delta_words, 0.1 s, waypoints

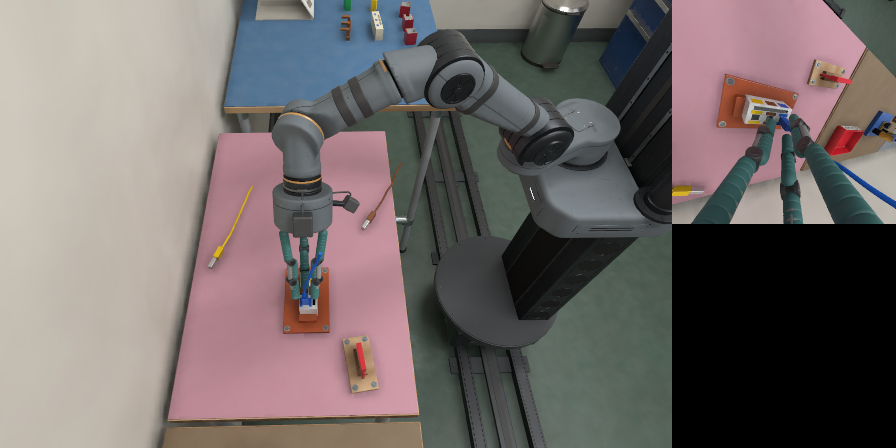R -54 734 350, -1 87 -49, 89 -21 -39, 25. Base. Camera 811, 0 83 56, 100 0 0

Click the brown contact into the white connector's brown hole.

R up 5 away 7 tipaway 0 open 7 B500499500
